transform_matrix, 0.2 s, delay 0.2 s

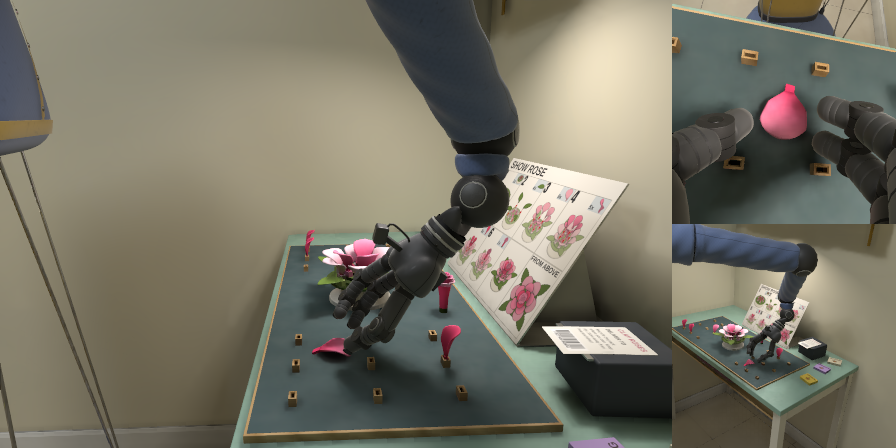R 644 -320 860, -61 28 -75, 25 96 15, 48, tips 0 -36 176, 15 35 178, -15 35 178. Base. Camera 435 -926 1174, 28 93 -23, 96 -29 -2
matrix: -0.756 0.246 -0.607 0.644 0.090 0.957 0.276 -0.320 0.648 0.154 -0.745 0.860; gripper: 0.048; thumb: 0.000 -0.036 0.176; index: 0.015 0.035 0.178; middle: -0.015 0.035 0.178
base: 0.000 0.000 0.000

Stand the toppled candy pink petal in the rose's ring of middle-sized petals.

matrix: -0.756 0.246 -0.607 0.629 0.080 0.955 0.287 -0.312 0.650 0.168 -0.741 0.844
